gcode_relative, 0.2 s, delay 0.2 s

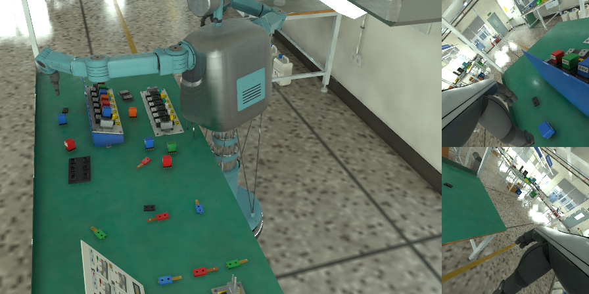R 441 -320 1076, 0 0 -100, 100 0 0, 96, tips 15 -11 123, 21 104 124, 4 105 125. L 552 542 990, 0 0 -100, -92 39 0, 71, tips 15 -4 125, 21 -90 125, 4 -90 126. Base. Camera -1226 1309 1993, 56 -58 -59, -71 -71 3

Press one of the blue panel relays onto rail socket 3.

T2 G91 G1 X0.2 Y0.0 Z-32.7 A0.0 B0.0 C0.0 S70.8
